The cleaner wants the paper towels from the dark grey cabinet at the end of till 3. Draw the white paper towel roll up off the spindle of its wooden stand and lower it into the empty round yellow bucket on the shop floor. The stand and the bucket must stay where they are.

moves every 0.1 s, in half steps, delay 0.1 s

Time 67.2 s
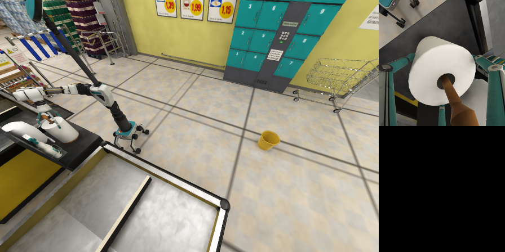C551 R197717432501595469503469405145t500418700i565538700m431540700e126675500

R502474502
R502456502i449474497m557467497
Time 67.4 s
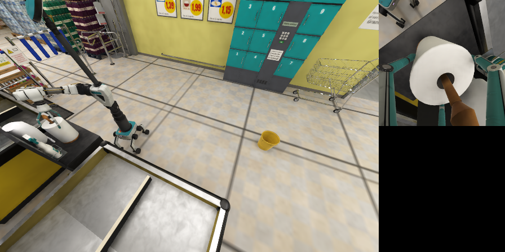C551 R197716432501595469503469405141t500420701i565535701m432538700e126675500

R504442502i448476497
R504424504
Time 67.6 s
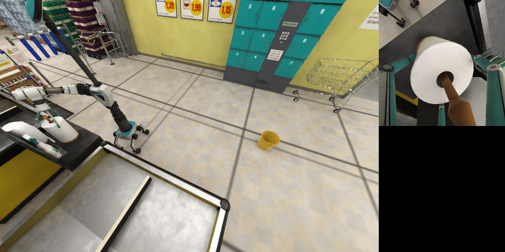C551 R197713431501595469503469405139t500422701i564535701m433538700e127673500

R504406504i448477496m556469496
R504386502e526452504
